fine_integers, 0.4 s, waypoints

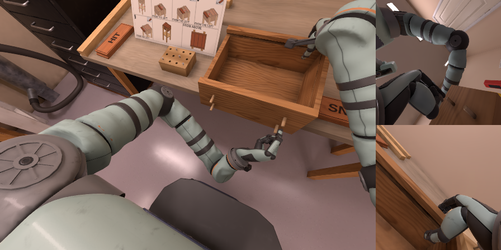R 704 -76 818, 26 0 -97, 97 -2 26, 44, tips 13 11 105, 18 67 106, 3 68 105. L 419 -69 793, 93 -26 25, 34 45 -82, 0, tips 18 -37 68, 14 -40 105, 5 -37 62. Base. Head 27 50. Camera 222 35 1180, 30 29 -91, 43 -89 -15
70382,-7618,81848,21001,20618,2783,4422,1284,1080,10466,1768,6736,10561,305,6788,10546,41911,-6872,79277,-5126,13072,-10811,0,1798,-3722,6758,1448,-3987,10452,494,-3687,6220,0,0,0,4711,8716

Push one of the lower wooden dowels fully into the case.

70381,-7617,81847,21000,20619,2778,3115,1289,1773,10469,1766,5963,10565,306,6056,10547,41908,-6866,79280,-5131,13071,-10815,0,1801,-3737,6713,1419,-4034,10411,492,-3686,6209,-19,-10,0,4696,8714
